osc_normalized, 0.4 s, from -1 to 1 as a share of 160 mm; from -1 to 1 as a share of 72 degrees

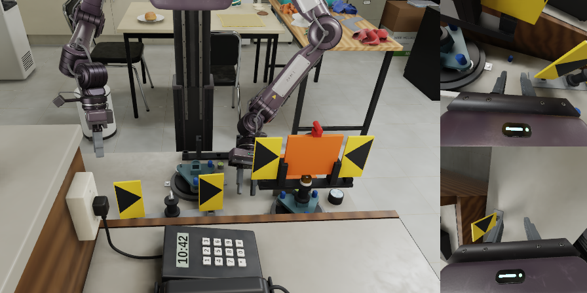R 377 -269 172, 34 0 -94, -89 -34 -32, 44. L 442 149 62, 79 -12 -60, 2 -97 22, 30. Base. Camera 1193 -2 764, -81 7 -58, 7 100 3

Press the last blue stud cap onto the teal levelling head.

[0.000, -0.002, -0.001, 0.000, 0.000, 0.000, 0.19, 0.021, 0.050, -0.138, 0.153, -0.098, -0.066, 0.46, 0.000, 0.000, 0.000]
